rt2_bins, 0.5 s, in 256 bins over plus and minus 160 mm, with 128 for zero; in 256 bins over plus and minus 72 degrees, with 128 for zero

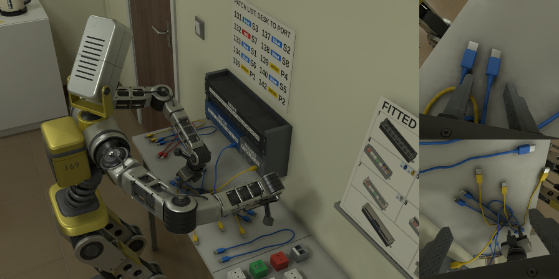R 413 -387 185, 1 53 -85, -100 2 0, 100. L 356 13 16, -14 46 -87, 95 30 1, 40. Base. Camera -209 -1341 1245, 37 73 -57, 89 -45 0

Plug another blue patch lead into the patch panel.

0 128 128 128 128 128 128 23 124 141 128 128 128 128 199 128 128 128
